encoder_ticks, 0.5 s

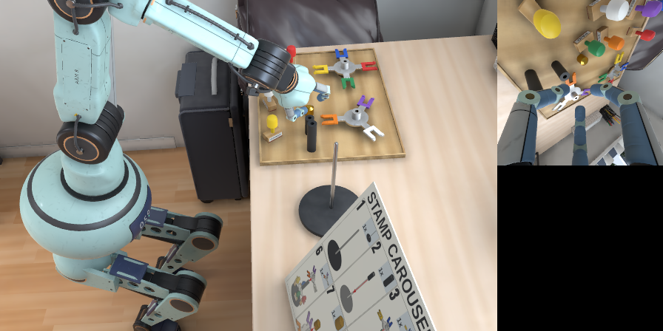R joints -3 -4 112 46 48 -91, 466 160 861, 25 56 -79, 34 71 62, 37, tips 0 -27 147, 23 13 147, -23 13 147. Torso joints 10. Base. Camera 573 -740 1644, -19 64 -74, 98 21 -7
2014,2007,3328,2574,2596,1010,37,0,-27,147,23,13,147,-23,13,147,10,0,0,2048

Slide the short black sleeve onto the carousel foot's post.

2016,2065,3380,2660,2524,894,37,0,-27,147,23,14,147,-23,14,147,9,0,0,2048
